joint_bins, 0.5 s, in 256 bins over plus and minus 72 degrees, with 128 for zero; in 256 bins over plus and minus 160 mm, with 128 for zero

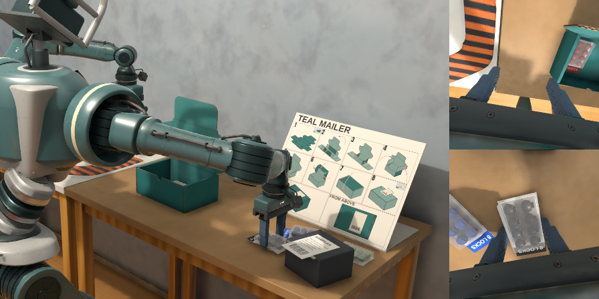R joints 75 73 -94 100 -98 73 -59, 416 -406 23, 0 0 -100, -100 6 0, 52. L joints 116 46 -114 102 107 -82 49, 464 217 201, 1 0 -100, -4 -100 0, 76. Torso joints 316. Base. Camera -687 -1159 684, 73 61 -31, 65 -76 4

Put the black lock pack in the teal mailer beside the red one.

135 131 134 133 132 140 128 117 128 128 128 128 128 128 128 177 128 128 128 128
